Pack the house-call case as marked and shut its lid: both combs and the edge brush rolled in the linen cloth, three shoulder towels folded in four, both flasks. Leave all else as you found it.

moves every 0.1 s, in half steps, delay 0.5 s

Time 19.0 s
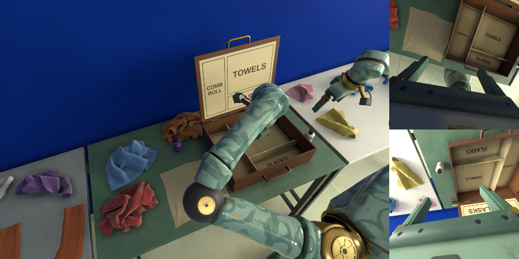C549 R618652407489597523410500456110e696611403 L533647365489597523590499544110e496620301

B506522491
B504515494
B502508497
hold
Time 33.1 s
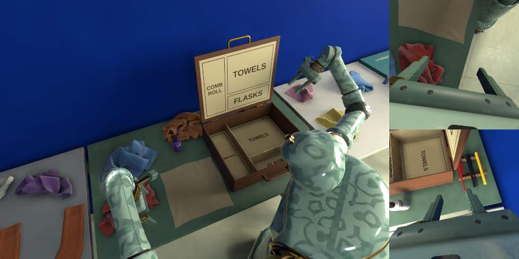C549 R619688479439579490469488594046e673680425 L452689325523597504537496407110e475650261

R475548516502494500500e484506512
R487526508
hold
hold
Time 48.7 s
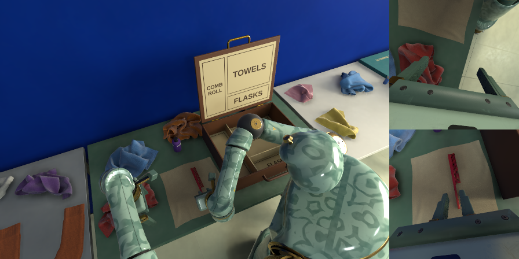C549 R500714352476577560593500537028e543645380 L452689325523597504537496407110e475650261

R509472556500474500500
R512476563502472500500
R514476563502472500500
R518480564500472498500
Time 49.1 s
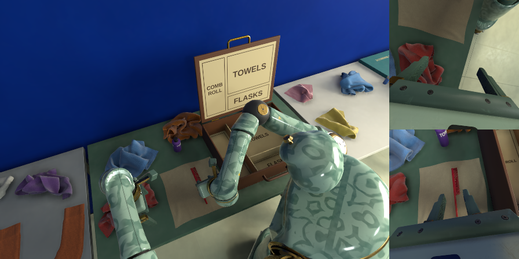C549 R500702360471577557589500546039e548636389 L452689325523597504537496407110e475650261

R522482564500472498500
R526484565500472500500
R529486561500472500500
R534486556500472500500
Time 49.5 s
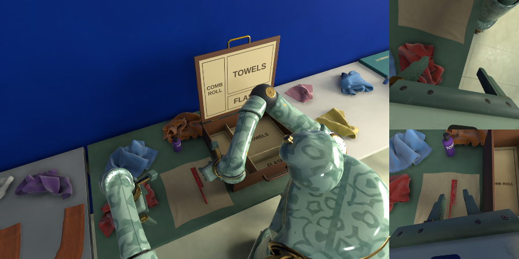C549 R502696372460576551579500561039e557632405 L452689325523597504537496407110e475650261

R538486553500472500500
R544488552500474500500
R549488550502476500500
R557488550502476500500
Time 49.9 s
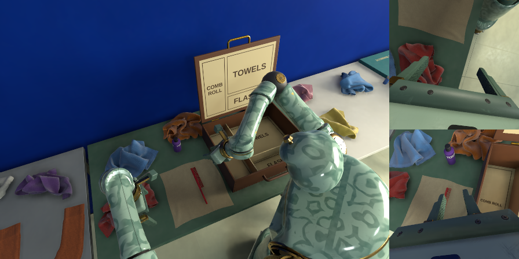C549 R507692386451577541564500577039e572632422 L452689325523597504537496407110e475650261

R563488551500476500500
R569490551500476500500
R571492550500476498500
R575492548500476498500
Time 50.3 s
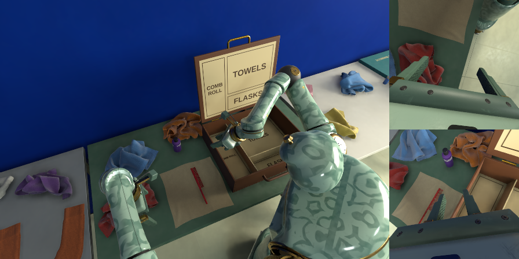C549 R515690398443577530546500589039e591637437 L452689325523597504537496407110e475650261

R577492549500476500500
R579492549500476500500
R579494549500476498500
R578496547500478498500
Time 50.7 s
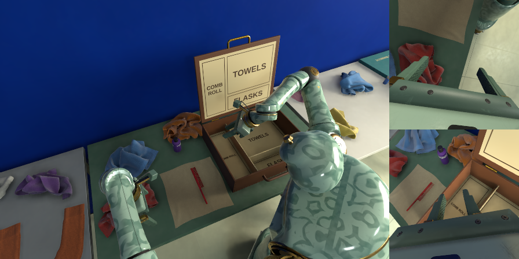C549 R528687409438576519529500596039e617646445 L452689325523597504537496407110e475650261

R576498543498480498500
R578498543498484498500
R582500543500490498500
R588500544500494498500e550550453
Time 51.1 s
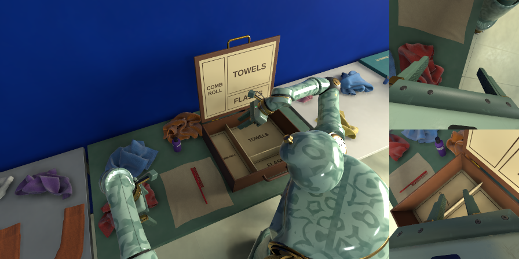C549 R544686419435576508511500599039e644661444 L452689325523597504537496407110e475650261

R592500545500494498500e542548454
R592500543498494498500e538540455
R592502543498494498500e531528458
R590500545500494498500e531518460
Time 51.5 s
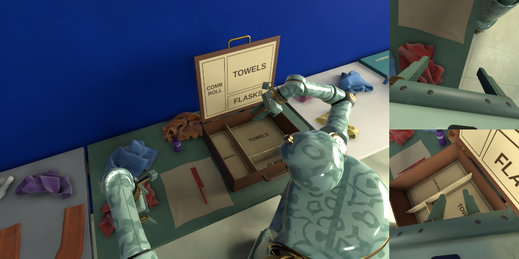C549 R561685429435576497496500600039e661675435 L452689325523597504537496407110e475650261

R588500542500494498500e526508466
R582500542498494498500e520496475
R577498541498492498500e520488479
R565498537501492496500e517484484
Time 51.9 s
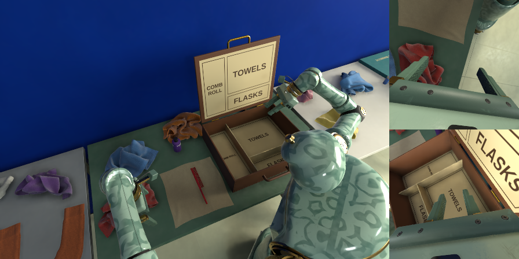C549 R580685438435576494491500600039e672686425 L452689325523597504537496407110e475650261

R557498535501494496500e509482493
R543500537498494498500
R530504543498492498500
R517512555500492498500
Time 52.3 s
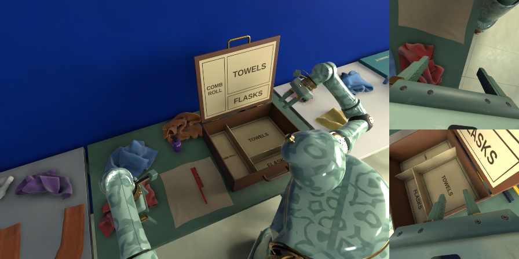C549 R599685447435576491486500599039e678689416 L452689325523597505537496407110e475650261

R509518572500492500500
R500526589500490500500
R492534598500490498500
R486540601500492498500
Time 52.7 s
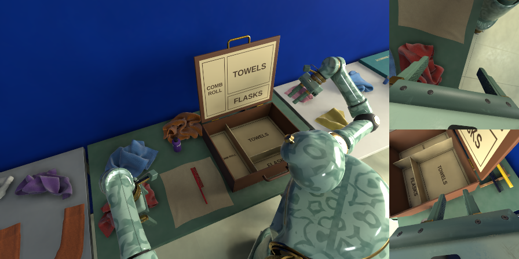C549 R611685455436576488480500598039e680685414 L452689325523597504537496407110e475650261

R483542596502492498500
R482544584502492498500
R483544570502492498500
R480544551
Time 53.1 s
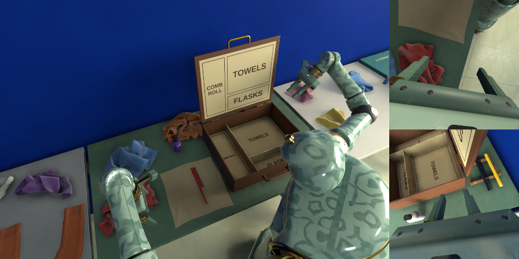C549 R614689470437576482473500596039e676678421 L452689325523597504537496407110e475650261

R476544535500498498500
R470546522
R463548514
R458550508
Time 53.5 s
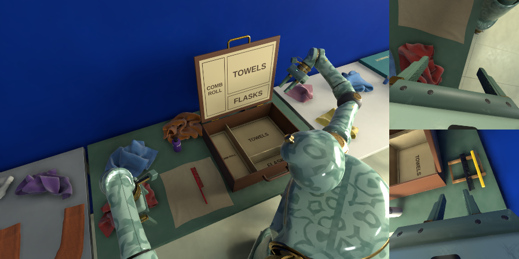C549 R611698490439576478466500594039e663672434 L452689325523597504537496407110e475650261

R457546501
R464542498
R468538495
R477532494
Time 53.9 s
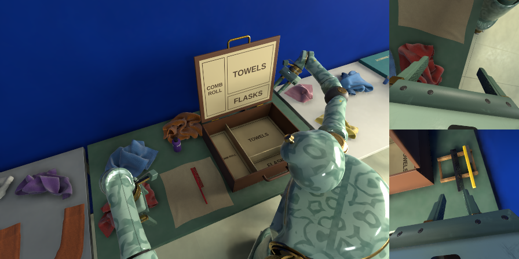C549 R606708499440577476463500593039e652671441 L452689325523597504537496407110e475650261

R481526493
R483524493
R487520492
R491514494
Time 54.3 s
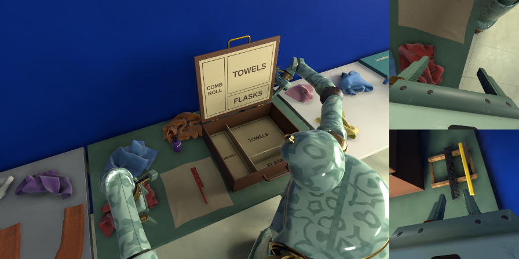C549 R598718500441577476463500593039e648672443 L452689325523597504537496407110e475650261

R494508497
hold
hold
hold
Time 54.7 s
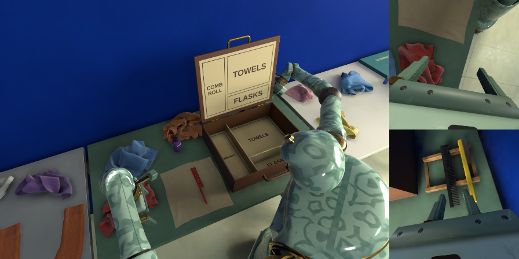C549 R593725498441577476463500593039e648673443 L452689325523597504537496407110e475650261

R500498500502500502493
hold
R500500498500500500500
hold
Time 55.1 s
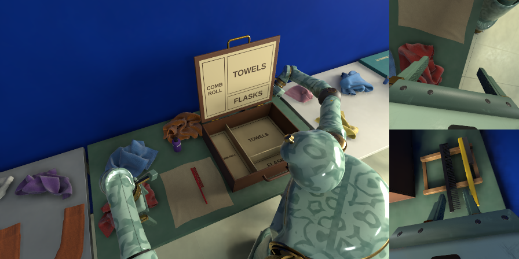C549 R591727497441577476463500593039e648674443 L452689325523597504537495407110e475650261

hold
R502498500
R502498500500500500493
hold
R500498500500500500493
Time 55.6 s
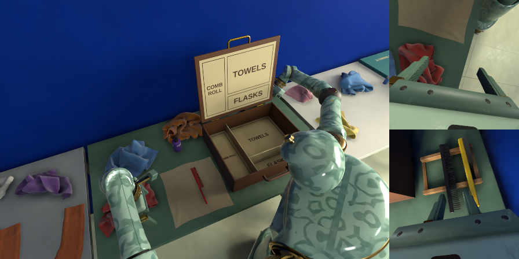C549 R591728497440577477463500593039e648674443 L452689325523597504537495407110e475650261

hold
hold
hold
R500498498500500500493
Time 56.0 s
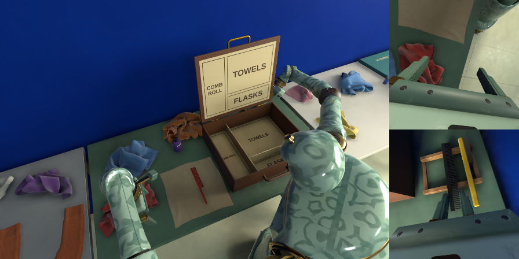C549 R591728497440577477463500593024e648674443 L452689325523597504537495407110e475650261

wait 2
R502494500
R502488500
R504480501
R510476500
R524476502
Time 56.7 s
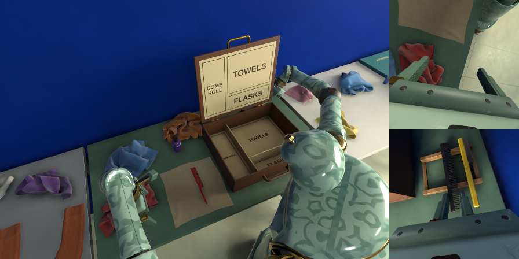C549 R591727497440577477463500593023e648674443 L452689325523597504537495407110e475650261

R536480504
R538484504
R534488503
R520494503
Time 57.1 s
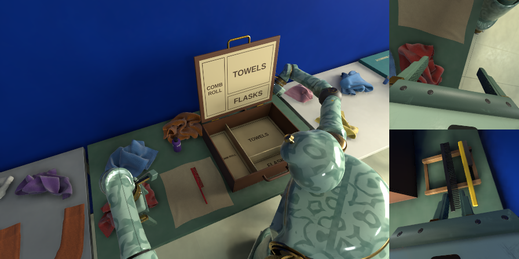C549 R592724498440577477464500593023e648673443 L452689325523597504537495407110e475650261

hold
hold
R500498498
R504498499
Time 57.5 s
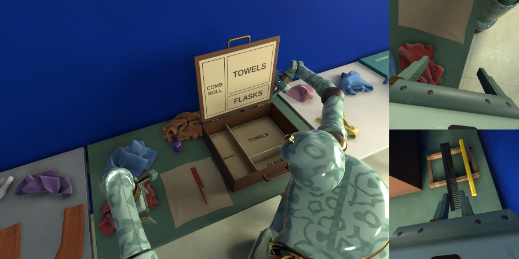C549 R599721499440577477464500593023e650672442 L452689325523597504537496407110e475650261

R515494504500506500500
R531490511500512500500
R546484513500520500500
R559478513500524500500
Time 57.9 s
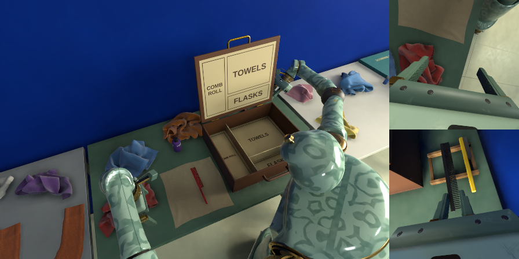C549 R600720499440577477463500593023e650672442 L452689325523597504537495407110e475650261

R563472510500526502500
R560472504500528502500
R555470497500528500500
R548468491500526500500
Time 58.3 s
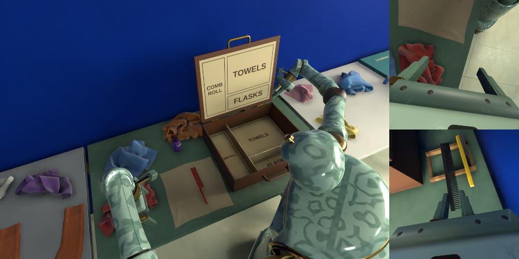C549 R605719501439577480469500595023e652672441 L452689325523597504537495407110e475650261

R539466484500524500500
R532464477500520500500e545508459
R530458464e541504456
R530452452e537496457
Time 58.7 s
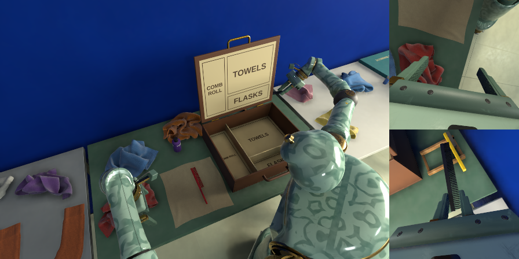C549 R618713502436576493489500599023e661671435 L452689325523597504537495407110e475650261

R534446439e540492450
R535446431
R534448428
R534452428
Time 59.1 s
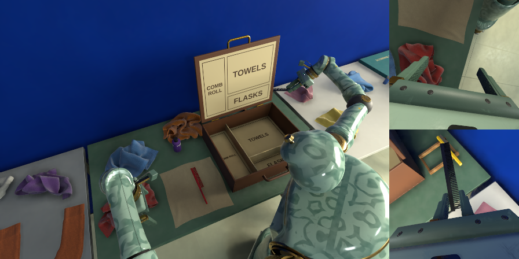C549 R625706498436577504506500600023e672671426 L452689325523597504537495407110e475650261

R529462434
R520472436498496502500
R500482435498492502500e518506460
R479486430500488500500e516512464
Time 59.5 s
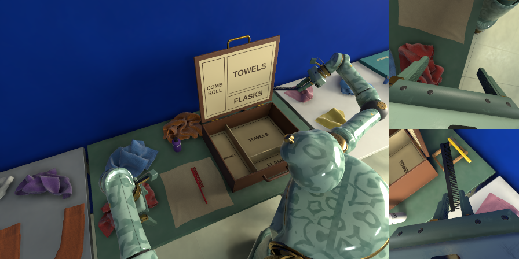C549 R633695485436577505506499600023e681670416 L452689325523597504537495407110e475650261

R454490422500484500500e513516468
R434490417498484502500e507518479
R419492422498484502500e501522496
R414494432500486500500e497518508
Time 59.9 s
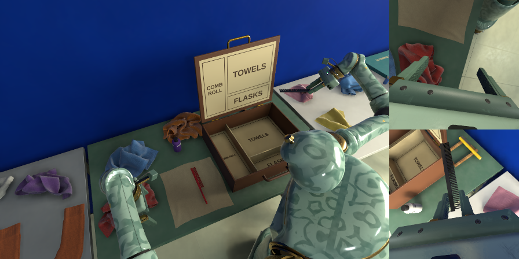C549 R638688471436577503505500600023e687668404 L452689325523597504537495407110e475650261

R413496446500490502500e490516523
R416498458e487514530
R416500468e484512538
R414500470498502502500e481508544
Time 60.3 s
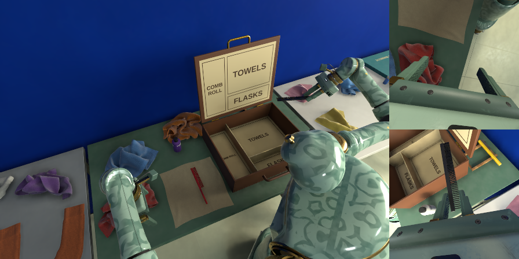C549 R627686455436577497495500600023e690672397 L452689325523597504537495407110e475650261

R414500470e476502549
R412502468500502500500e471500554
R410502469e466496559
R410502469500502502500e460492562
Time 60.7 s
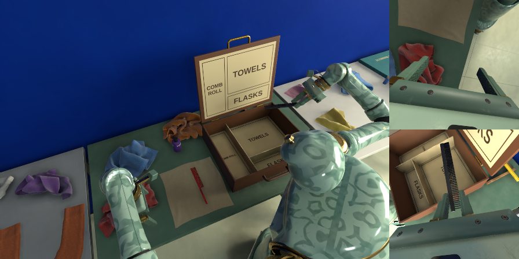C549 R609685444436577494490499600023e689675400 L452689325523597504537495407110e475650261

R410502469500504502500
R410502469
R410502467500502502500
R412502468500504502500
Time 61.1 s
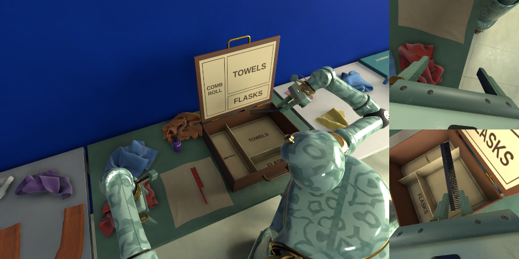C549 R590686438437577495492500600023e684676410 L452689325523597504537495407110e475650261

R412502468
R414504468500504500500
R415504464500512500500
R413504462500522502500
